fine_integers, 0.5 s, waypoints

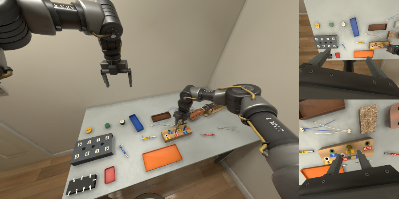R 596 -241 120, -1 0 -100, 29 -96 0, 48. L 587 148 477, 0 0 -100, 0 -100 0, 110. Base. Camera 135 -2 759, 76 -2 -65, -2 -100 0
59613,-24139,12003,-31058,-4600,97,4848,58652,14799,47669,-31414,3,14,11000,0,0,0

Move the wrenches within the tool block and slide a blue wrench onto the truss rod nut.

59575,-24145,11257,-31060,-4593,99,3739,58636,14824,47667,-31420,0,17,11000,-4,0,4
